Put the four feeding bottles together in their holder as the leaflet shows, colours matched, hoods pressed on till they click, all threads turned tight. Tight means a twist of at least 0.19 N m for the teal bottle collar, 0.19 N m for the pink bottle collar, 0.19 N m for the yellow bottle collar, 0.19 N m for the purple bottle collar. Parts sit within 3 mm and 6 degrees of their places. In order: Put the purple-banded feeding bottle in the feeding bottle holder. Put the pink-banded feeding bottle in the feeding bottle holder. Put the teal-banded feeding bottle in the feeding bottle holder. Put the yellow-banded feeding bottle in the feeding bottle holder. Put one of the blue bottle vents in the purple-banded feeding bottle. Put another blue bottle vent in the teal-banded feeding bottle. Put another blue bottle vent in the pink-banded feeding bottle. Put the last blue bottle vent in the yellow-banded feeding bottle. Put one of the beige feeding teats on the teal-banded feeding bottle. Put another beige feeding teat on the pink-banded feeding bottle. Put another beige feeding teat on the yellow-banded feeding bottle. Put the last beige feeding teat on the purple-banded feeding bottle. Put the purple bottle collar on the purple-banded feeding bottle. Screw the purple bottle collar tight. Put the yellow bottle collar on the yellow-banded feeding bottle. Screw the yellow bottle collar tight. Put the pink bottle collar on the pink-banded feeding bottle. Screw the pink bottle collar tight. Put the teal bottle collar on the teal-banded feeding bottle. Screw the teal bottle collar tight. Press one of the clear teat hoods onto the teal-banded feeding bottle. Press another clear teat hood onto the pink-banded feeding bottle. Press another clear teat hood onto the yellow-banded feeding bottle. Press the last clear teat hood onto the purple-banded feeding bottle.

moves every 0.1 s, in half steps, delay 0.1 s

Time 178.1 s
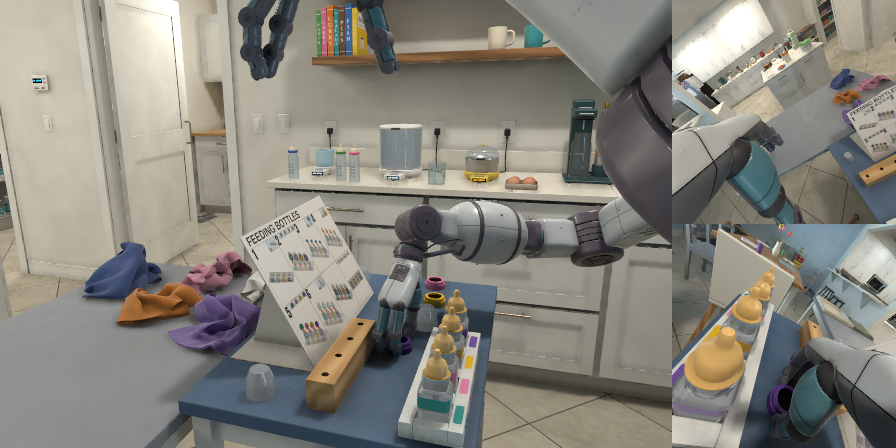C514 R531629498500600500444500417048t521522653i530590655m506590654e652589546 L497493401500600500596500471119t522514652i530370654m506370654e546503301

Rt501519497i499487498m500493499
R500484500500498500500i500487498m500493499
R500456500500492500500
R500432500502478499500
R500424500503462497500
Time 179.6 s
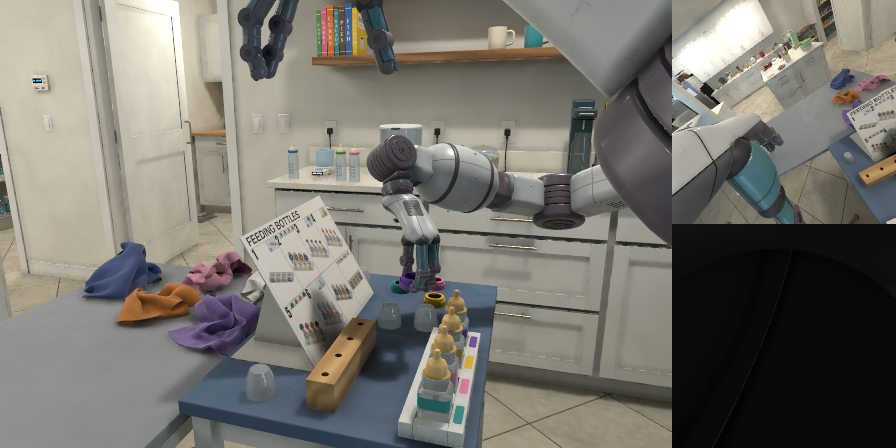C514 R541592499493599508539510409047t521522653i530589655m505589655e631562553 L497493401500600500596500471119t522514652i530370654m506370654e546503302

R548458479503442500500e490422526
R552468478503442500500e497426525
R559488483503444503500e509434524
R565516491503446503500e521444526
R557544500501458502500e527458524
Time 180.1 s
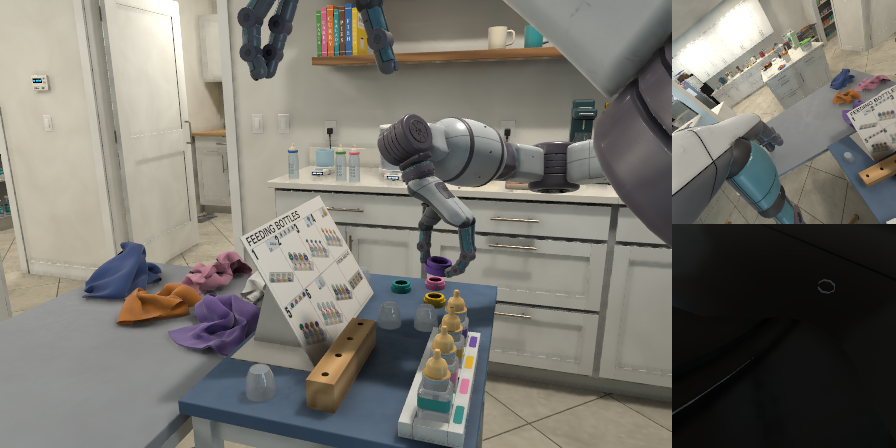C514 R554585494486599507578515439047t521522653i530589655m505589655e632544560 L496493401500600500596500471119t522514652i530370654m506370654e546503301

R535564502499478498500e520484515
R514570501499492498500e510506502
R503574500
R500554500
hold
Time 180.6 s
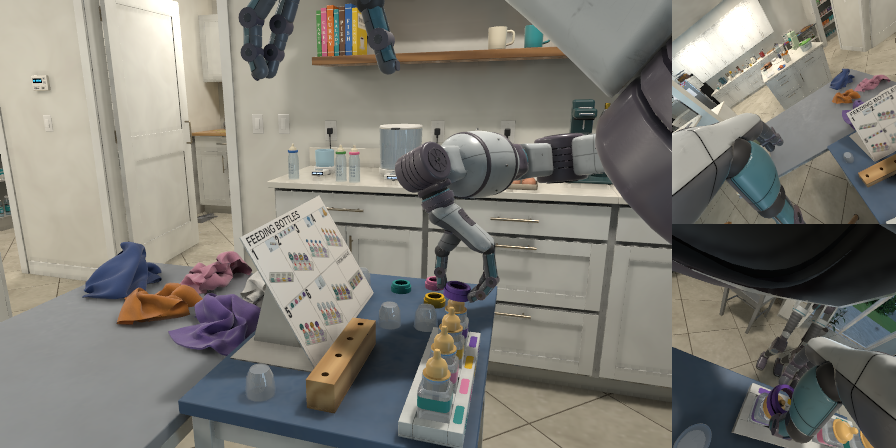C514 R560601495485599505586516452047t521522653i530589655m505589655e635545561 L496493401500600500596500471119t522514652i530370654m506370654e546503302

R501504502
R500498500
hold
hold
hold
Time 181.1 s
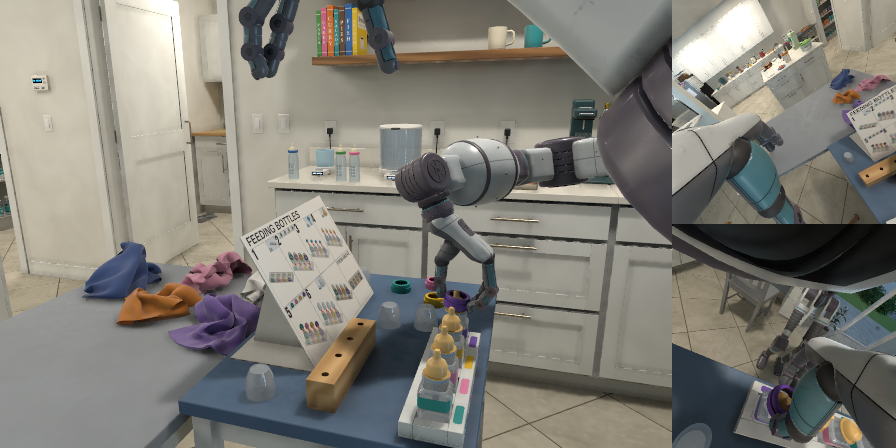C514 R561603494485599505586516452047t521522653i530589655m505589655e635546561 L497493401500600500596500471119t522514652i530370654m506370654e546503301

R500512500
R503520500
R498520501
R494508502499500498500
R491504502498500491500
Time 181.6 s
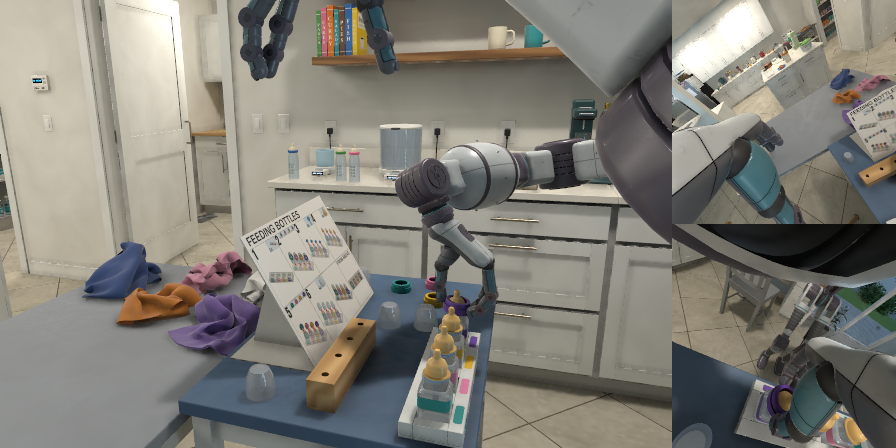C514 R560606495485599504586515452047t521522653i530589655m505589655e635547561 L497493401500600500596500471119t522514652i530370654m506370654e546503301

R491502502495500484500
R493502501494500479500
R494502502494500479500e473492489
R498506501e481480495
R500506500499500496500e491478502
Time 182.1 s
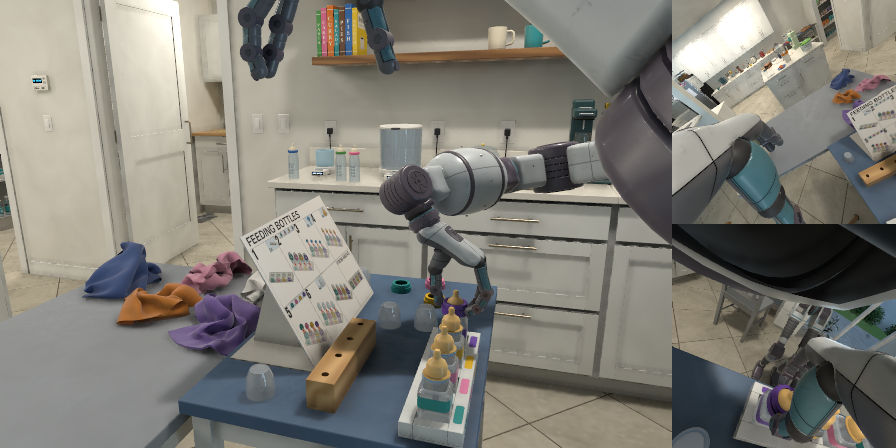C514 R559606495499600500587501452047t521522653i530589655m505589655e629546558 L496493401500600500596500471119t522514652i530370654m506370654e546503301

hold
hold
hold
hold
hold
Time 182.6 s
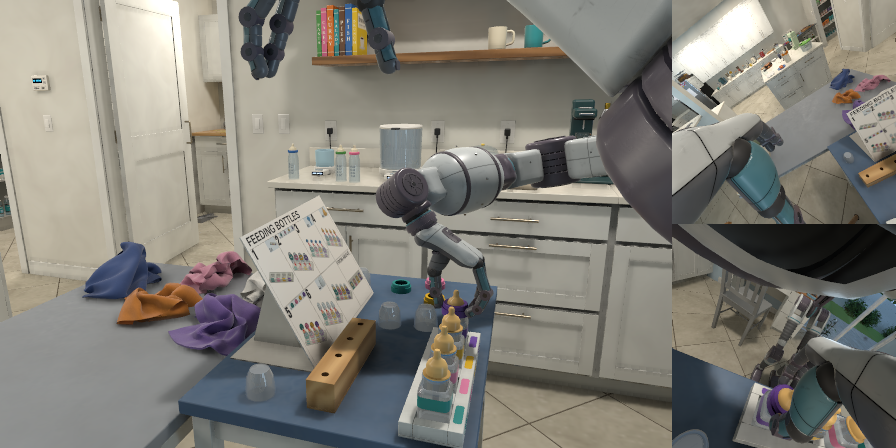C514 R559607495500600500587500452047t521522653i530589655m505589655e629545558 L497493401500600500596500471119t522514652i530370654m506370654e546503302

R500504500500522500500t502523496i499486497m501493498
R502504499500548500500i499485497
R502504499500578500500t503524495i499485496e561500528
R502504499498596501500
R502504499498606501500
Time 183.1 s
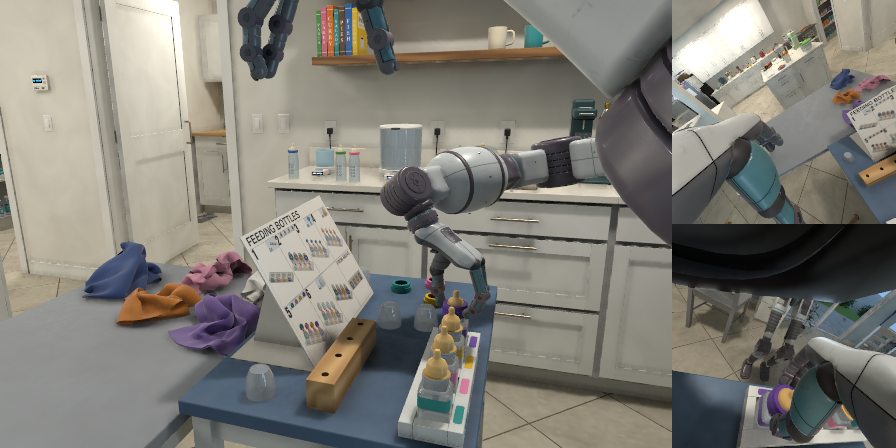C514 R559607494500600501563501423047t521522653i530589655m506589655e639545563 L496493401500600500596500471119t522514652i530370654m506370654e546503301

R502504499498608501500e604490539
R500504500498608501500
R499504498497606503500
R500504500498598504500e591476524
R498504501498588504500
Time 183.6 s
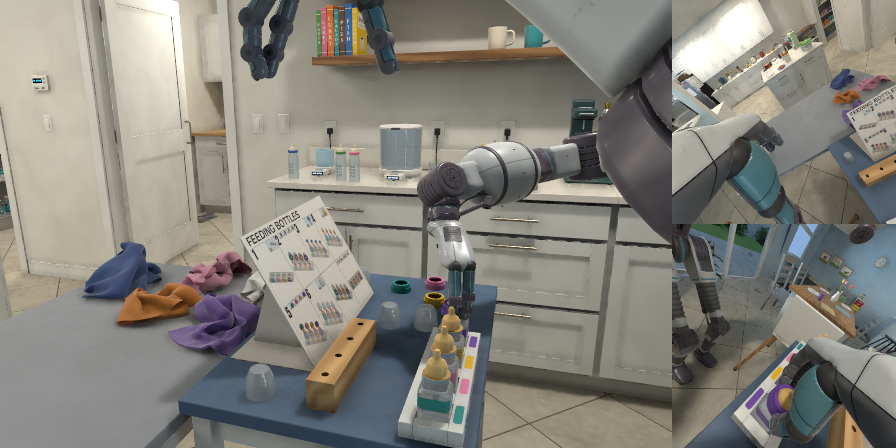C514 R559607494501600501469501405046t521523653i530589654m506590654e663541571 L497493401500600500596500471119t522514652i530370654m506370654e546503301

R498504501498582504500
R498504501500578503500
R498504501500574503500
R498504501500572503500e533522499
R498504501500574503500e527538496
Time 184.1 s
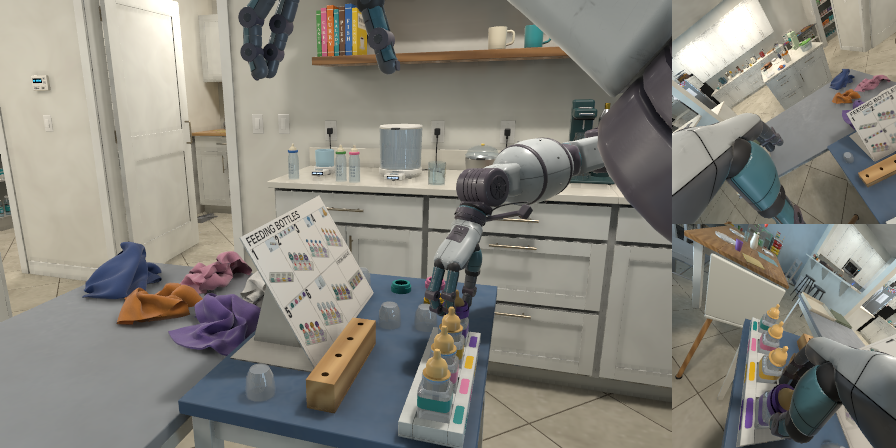C514 R559607493501600501420501440046t522523653i530589654m506590654e674540573 L497493401500600500596500471119t522514652i530370654m506370654e546503301

R498504501501576502500
R498504501501580502500
R498504501501584502500
R497504503501590502500
R497504503503598500500
